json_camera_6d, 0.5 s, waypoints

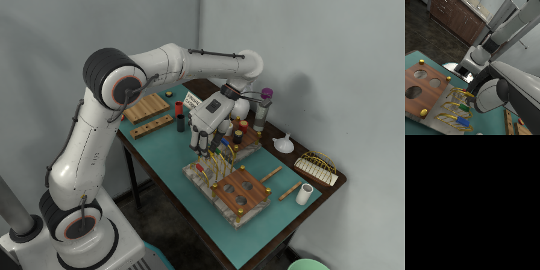R 20 51 900, -8 74 67, -78 37 -50, 7, tips 21 51 176, 33 79 178, 10 79 178, -15 61 79, -31 60 72. Base. Camera 808, 5 -73 -69
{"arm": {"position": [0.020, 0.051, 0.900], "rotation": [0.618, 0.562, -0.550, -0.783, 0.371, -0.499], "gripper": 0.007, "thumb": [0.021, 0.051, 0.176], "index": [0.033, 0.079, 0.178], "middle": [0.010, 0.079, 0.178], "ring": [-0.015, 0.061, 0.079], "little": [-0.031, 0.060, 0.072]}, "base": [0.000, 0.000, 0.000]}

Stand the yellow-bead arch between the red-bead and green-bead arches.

{"arm": {"position": [0.019, 0.056, 0.905], "rotation": [0.624, 0.560, -0.545, -0.778, 0.381, -0.500], "gripper": 0.000, "thumb": [0.023, 0.069, 0.171], "index": [0.032, 0.071, 0.175], "middle": [0.009, 0.071, 0.174], "ring": [-0.015, 0.062, 0.079], "little": [-0.030, 0.059, 0.072]}, "base": [0.000, 0.000, 0.000]}
